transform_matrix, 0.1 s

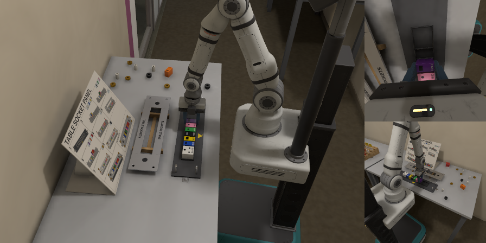R 361 -6 39, 0 0 -100, -99 -11 0, 44. Base. Camera 179 1176 1145, 14 -72 -68, -98 -20 1
matrix: 0.108 -0.994 0.000 0.361 -0.994 -0.108 0.000 -0.006 0.000 0.000 -1.000 0.039; gripper: 0.044
base: 0.000 0.000 0.000

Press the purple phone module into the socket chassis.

matrix: 0.108 -0.994 0.000 0.361 -0.994 -0.108 0.000 -0.006 0.000 0.000 -1.000 0.040; gripper: 0.057
